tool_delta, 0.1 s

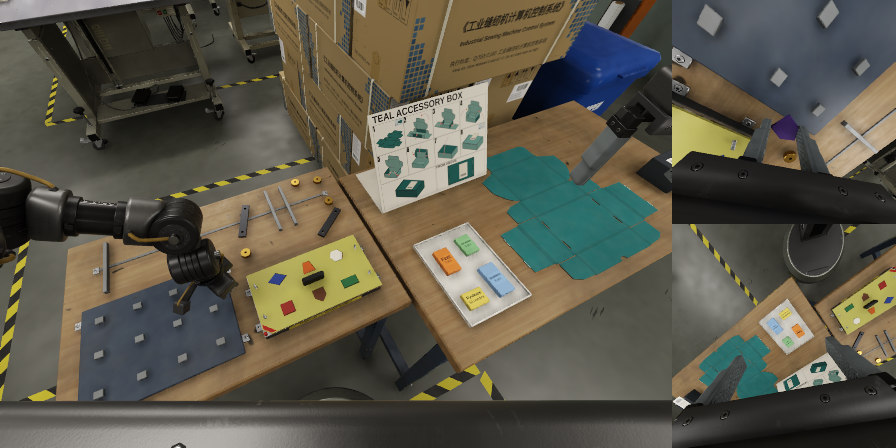R 362 257 261, 0 100 0, -100 0 0, 110. L -286 690 313, -10 97 23, -77 -22 60, 36. Base. Head 0 54. Camera 742, 0 81 58, 100 0 0

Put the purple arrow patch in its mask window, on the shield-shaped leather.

R500500500 L484480491503501534496 B500500500
